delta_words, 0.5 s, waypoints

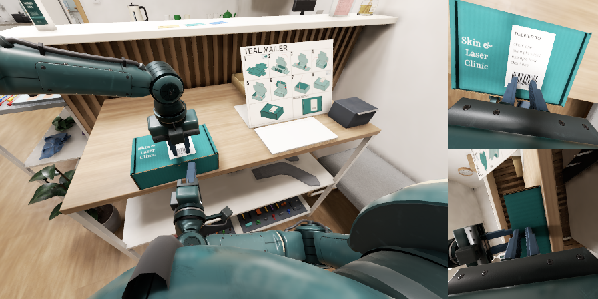R -92 366 300, -11 1 99, 1 100 -1, 12. L -125 333 344, -5 99 15, 95 0 31, 24. Base. Head -18 44. Camera 1237, 0 69 72, 100 0 0

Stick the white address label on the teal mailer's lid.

R right 1 tipaway 0 open 38 L left 12 up 36 near 2 tipnear 1 ccw 1 open 36 B500500500
